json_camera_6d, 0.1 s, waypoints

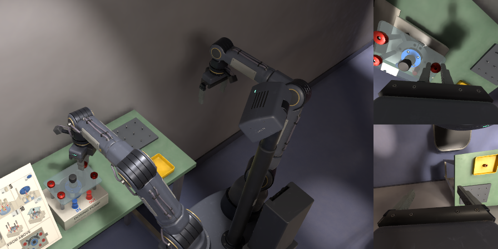R 100 -118 1868, -12 70 70, -73 42 -54, 110. L -369 140 1688, -12 70 70, 33 -64 69, 25. Base. Camera 1479, 12 -70 -71
{"right": {"position": [0.100, -0.118, 1.868], "rotation": [0.669, 0.582, -0.462, -0.733, 0.416, -0.539], "gripper": 0.110}, "left": {"position": [-0.369, 0.140, 1.688], "rotation": [-0.937, -0.315, 0.149, 0.326, -0.641, 0.694], "gripper": 0.025}, "base": [0.000, 0.000, 0.000]}

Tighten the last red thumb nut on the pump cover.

{"right": {"position": [0.100, -0.118, 1.869], "rotation": [0.669, 0.583, -0.461, -0.733, 0.415, -0.539], "gripper": 0.110}, "left": {"position": [-0.368, 0.139, 1.688], "rotation": [-0.936, -0.317, 0.152, 0.330, -0.640, 0.694], "gripper": 0.000}, "base": [0.000, 0.000, 0.000]}
